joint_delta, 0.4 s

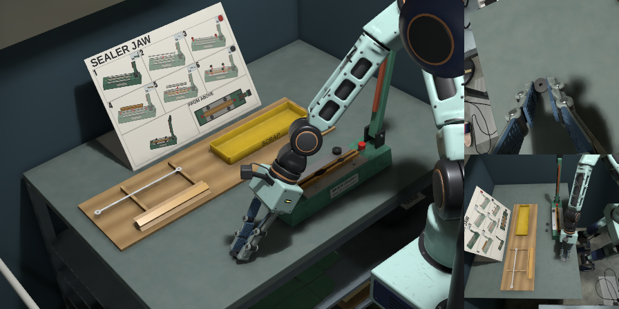R joints 38 50 57 132 -45 8 -33, 400 234 24, 10 58 -81, 99 -16 0, 19. Torso joints 372. Base. Camera -523 875 1151, 65 -45 -61, -61 -79 -8

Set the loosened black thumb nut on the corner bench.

R499500499500500500500516 B500500500
